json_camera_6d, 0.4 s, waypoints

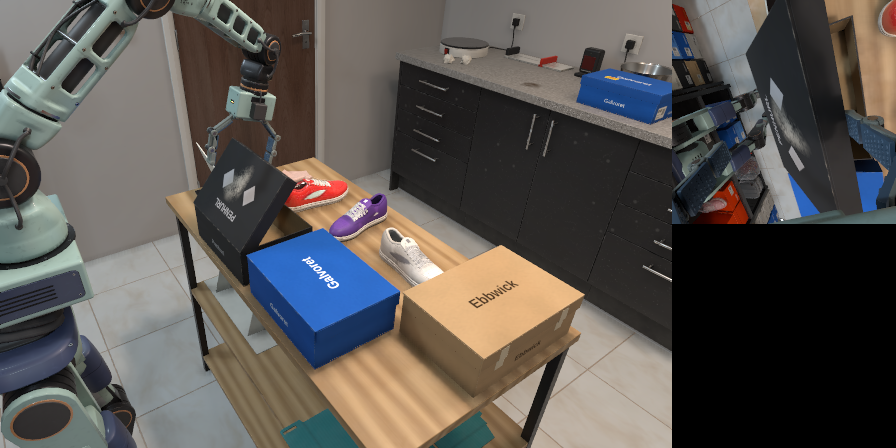R -236 -145 1191, -25 89 38, 78 -4 62, 138. Base. Camera 762, 2 -84 -53
{"arm": {"position": [-0.236, -0.145, 1.191], "rotation": [-0.569, -0.450, 0.688, 0.784, -0.043, 0.620], "gripper": 0.138}, "base": [0.000, 0.000, 0.000]}

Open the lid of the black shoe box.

{"arm": {"position": [-0.322, -0.171, 1.148], "rotation": [-0.574, -0.448, 0.686, 0.803, -0.143, 0.579], "gripper": 0.138}, "base": [0.000, 0.000, 0.000]}
